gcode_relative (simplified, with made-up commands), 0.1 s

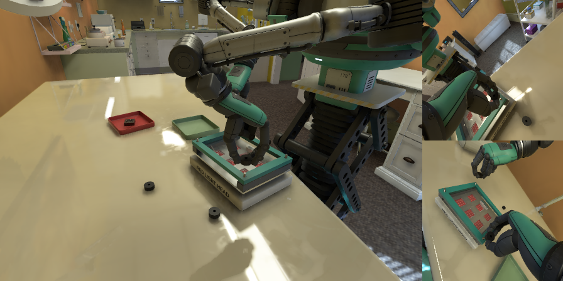R 355 -103 126, 0 1 -100, 94 33 0, 16, tips 15 31 124, 24 62 125, 6 62 125, -10 43 56, -22 41 51. L 496 90 130, 0 1 -100, 90 -44 -1, 16, tips 15 -31 124, 25 -63 125, 5 -61 124, -10 -42 56, -22 -42 51. Base. Camera 780 372 380, -51 -72 -47, -82 58 1

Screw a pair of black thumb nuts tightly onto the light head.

T1 G91 G1 X0.0 Y0.0 Z0.0 A0.0 B0.0 C0.0 S1.0
T2 G91 G1 X-0.4 Y0.0 Z0.0 A0.0 B-0.2 C11.3 S0.6
